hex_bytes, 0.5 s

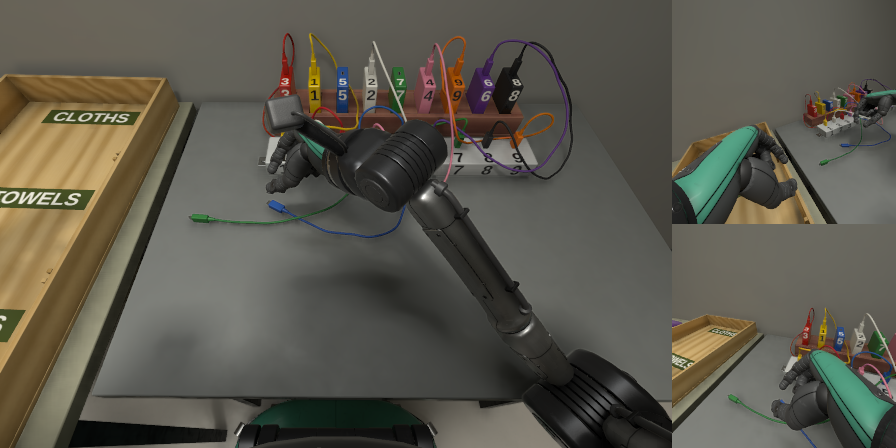R -85 333 301, -64 77 3, -5 -8 100, 8, tips 15 31 124, 15 63 125, 6 44 75, -10 40 66, -22 39 60. L -398 268 202, 55 82 16, -11 26 -96, 13, tips 15 -28 124, 15 -67 125, 6 -44 74, -10 -40 66, -21 -39 59. Base. Head 0 48. Camera 461, 0 83 55, 100 0 0

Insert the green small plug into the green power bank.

AA1853CCD7F2844957EB2800800800800800800800800800800800800800800800800800800800800800DEB800800800800800800800800800800800800800800800800800800800800
